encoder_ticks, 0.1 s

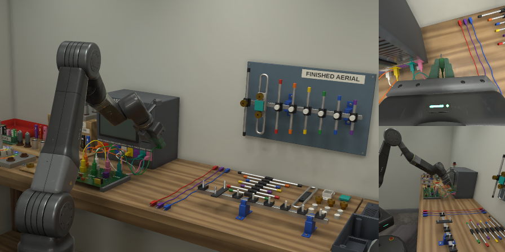R joints -62 35 84 -39 29 -124, 468 516 129, 54 37 -75, 57 -82 0, 12. Torso joints 320. Base. Camera 99 -1245 644, 26 94 -24, 97 -25 4
1343,2448,3005,1605,2374,640,12,320,0,0,2048

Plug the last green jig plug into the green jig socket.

1295,2373,3057,1601,2407,662,0,320,0,0,2048
